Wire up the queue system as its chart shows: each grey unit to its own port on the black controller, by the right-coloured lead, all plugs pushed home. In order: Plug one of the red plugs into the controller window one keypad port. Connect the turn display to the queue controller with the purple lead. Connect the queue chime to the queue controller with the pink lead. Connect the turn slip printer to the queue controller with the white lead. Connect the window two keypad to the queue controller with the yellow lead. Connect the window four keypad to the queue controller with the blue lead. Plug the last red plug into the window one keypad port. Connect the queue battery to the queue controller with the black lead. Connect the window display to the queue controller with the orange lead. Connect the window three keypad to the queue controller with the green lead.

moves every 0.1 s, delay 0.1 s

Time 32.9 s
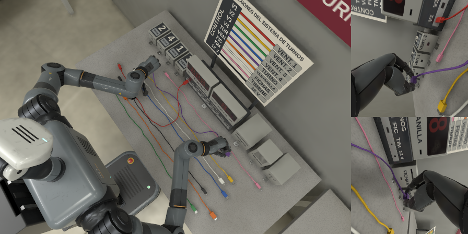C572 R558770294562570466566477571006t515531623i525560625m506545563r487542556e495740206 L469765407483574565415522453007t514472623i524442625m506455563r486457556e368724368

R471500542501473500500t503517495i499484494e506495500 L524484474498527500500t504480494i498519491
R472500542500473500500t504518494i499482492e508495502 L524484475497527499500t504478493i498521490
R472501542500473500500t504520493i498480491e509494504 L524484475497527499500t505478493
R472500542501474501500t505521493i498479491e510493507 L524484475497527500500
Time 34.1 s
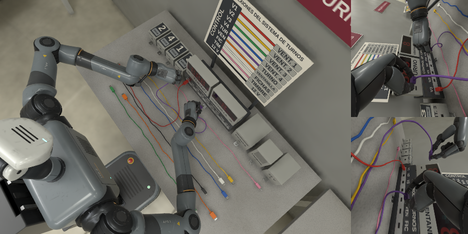C572 R528771348560570539467477591004t512532623i525560624m506545563r486543556e509730219 L504747379552575541420524555005t512470623i524443624m506455563r486457557e373699381

R510502507 L509503506502503496500
R503500502500499500500t507516495i499484493 L503500502t508484496i499516493
Rt506509498i499491497 Lt507491498i499509496
R501500500t506508498 Lt506492498
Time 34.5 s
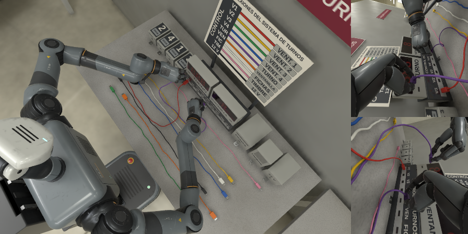C572 R532772351558570542463477590004t513532623i525560624m506545563r486543556e511728223 L507748382557571541424526559006t514471623i524442624m506455563r486457557e376701381

Lt504491498
Li499510497
hold
hold
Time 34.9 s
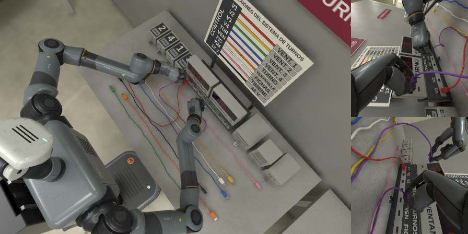C572 R532772351558570542463477590006t516530623i525561625m506545563r486543556e511728223 L507748382557571541424526559007t516472623i525442624m506455563r486457557e376701381

hold
hold
R500505500 L501505504
R500511500t501510498 L502511507501500500500t501490498
R501513500 L502514509
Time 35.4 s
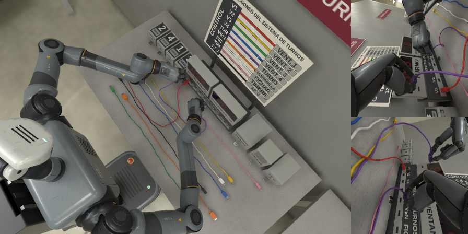C572 R532773351558570542463477590006t516530623i525561625m506545563r486543556e511729223 L507749382557571541424526559007t516473623i524442625m506455563r486457557e376702381

R502513500 L501514510501500501500
R501510502 L502511508
R501506503 L503507505
R502503503 L504504503
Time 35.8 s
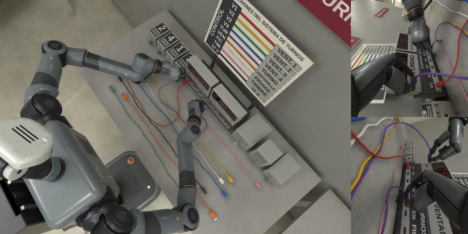C572 R533778351558570542463477590005t515531623i525561625m506545563r486543556e508732224 L508754386556571542424525560007t515472623i524442625m506455563r486457557e378704380

R502502503 L505502502
R502500502 L504501501
hold
R500500500
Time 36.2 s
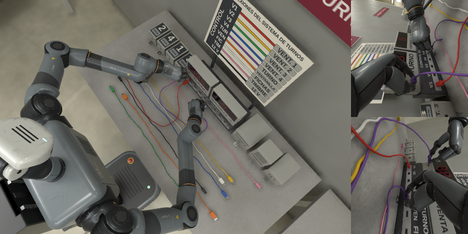C572 R533779353558570542463477590005t514531623i525561625m506545563r486543556e508732226 L510756387556571542424525560007t515472623i524442625m506455563r486457557e380705380

hold
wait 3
R500500500501500500500
R501500501502500499500 L501500500500501500500
R502501501503500499500 L502501500
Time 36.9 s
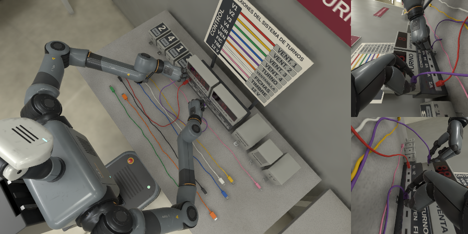C572 R533779353558570542463476590005t514531623i525561625m506545563r486543556e507733226 L510756388556571542424525560007t515472623i524442625m506455563r486457557e380705380

R502502502503500499500 L503501501499500500500
R502502503 L503501501
R502501502 L503500501500500500500
R502500502 L502500501
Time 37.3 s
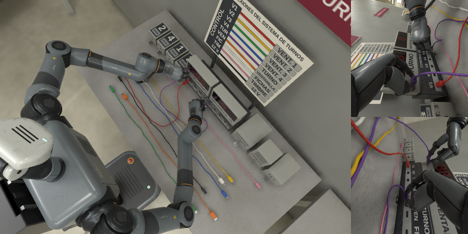C572 R534780354559568544463474589005t514531623i525561625m506545563r486543556e504736226 L511756388557572541424526560007t515472623i524442625m506455563r486457557e381704381

R503500502t503511497 L502500502
R504500502t503513496i499487495 L502501502
R504501502t503515495i499485494 L503501502
R504502503t503517494i499483493 L503502502500499500500
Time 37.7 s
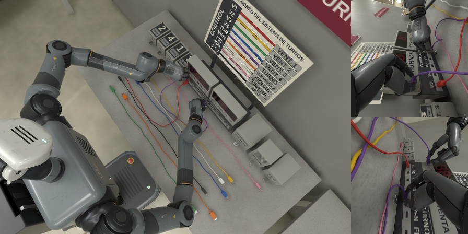C572 R535780354559567545463474589005t515531623i525561625m506545563r486543556e504736227 L512756388557571541424525560007t515472623i524442625m506455563r486457557e382704381

R504501502500501500500t503520493i498481492 L503501502t501488497i499511496
R504501502t503522492i498480491 Lt501485496i499513495
Rt504522493 Lt502483495i499515493
L502502502t503481494i499517492
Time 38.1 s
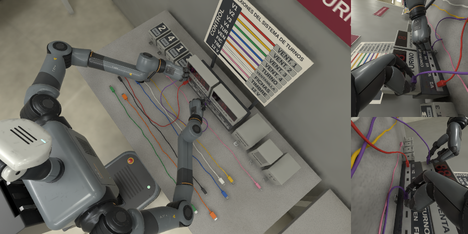C572 R535780354559567544464474589004t514531623i525560624m506545563r486543556e504736228 L512756388556571542424525559007t514472623i524443625m506455563r486457557e383705381

Lt504479493i498519491
Lt505478493
hold
hold
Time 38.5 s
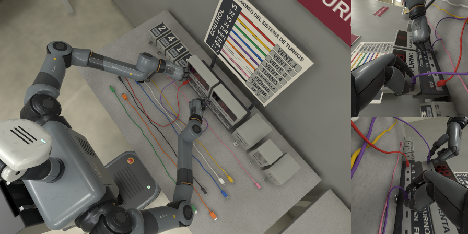C572 R535780354559567544464474589004t513531623i525559624m506545563r486543556e504736228 L512756389556571542424525559006t513471623i524443624m506455563r486457557e383705381

R505502502502499499500 L503502502499500497500
R506504502504498499500 L504503503499500495500
R507505503503499499500 L505504505499499496500
R508504505 L507504506
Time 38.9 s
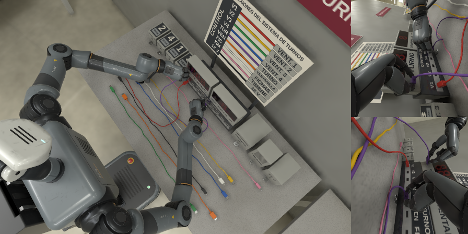C572 R535780354559566547462471588004t514531623i525559624m506545563r486543556e502738227 L512757389559570541424529559006t513471623i524443624m506455563r486457557e382708379

R510504506501501500500 L508504507500499499500
R511505506 L509504508
R511505507499501500500 L509504508500499501500
R509505507498501499500 L510504508501499501500
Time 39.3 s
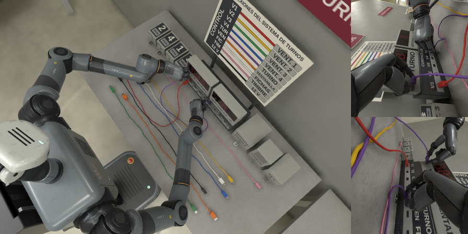C572 R537781355560565548462470588004t513531623i525559624m506545563r486543556e499740229 L513757389560569541424531558006t513471623i524443624m506455563r486457557e382711378

R509504506499501499500 L508505506
R510505506500501500500 L507505507500499500500
R510504506500500501500 L507504507500500500500
R510503505500499500500 L507503507500501500500
